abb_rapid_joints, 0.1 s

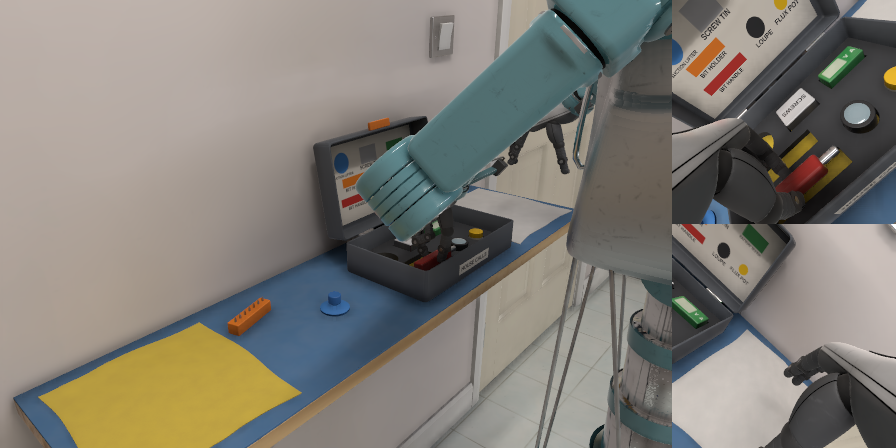R joints -4 53 -16 134 22 -72 45, 368 -289 138, 0 0 -100, 100 0 0, 96, tips 15 -12 123, 21 106 124, 4 106 125. L joints 43 28 -79 108 18 -84 78, 378 75 50, -19 0 -98, -98 0 19, 6, tips 15 -33 124, 15 -62 125, 7 -45 62. Torso joints 397. Base. Camera -137 835 488, 65 -65 -38, -72 -70 -3
T_ROB_R: MoveAbsJ [-3.9,53.4,-16.0,133.7,22.0,-72.0,45.1], vmax, fine, tool0;
T_ROB_R: g_MoveTo 96.0;
T_ROB_R: Set_thumb [15.1,-12.1,123.1];
T_ROB_R: Set_index [21.2,105.7,124.2];
T_ROB_R: Set_middle [4.0,106.4,125.3];
T_ROB_L: MoveAbsJ [43.0,27.7,-78.8,108.2,18.3,-83.5,77.6], vmax, fine, tool0;
T_ROB_L: g_MoveTo 5.9;
T_ROB_L: Set_thumb [15.2,-32.6,123.7];
T_ROB_L: Set_index [15.3,-62.3,124.8];
T_ROB_L: Set_middle [6.6,-44.6,62.4];
Set_torso [397.0];
Set_base [0.0,0.0,0.0];

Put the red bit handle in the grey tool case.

T_ROB_R: Set_thumb [15.0,-12.0,123.1];
T_ROB_R: Set_index [21.2,105.6,124.3];
T_ROB_L: MoveAbsJ [42.9,27.8,-79.0,107.8,18.2,-82.7,77.0], vmax, fine, tool0;
T_ROB_L: g_MoveTo 0.0;
T_ROB_L: Set_thumb [16.3,-45.1,120.3];
T_ROB_L: Set_index [17.5,-49.2,120.6];
T_ROB_L: Set_middle [6.6,-44.6,62.3];
Set_base [-0.1,0.2,0.0];
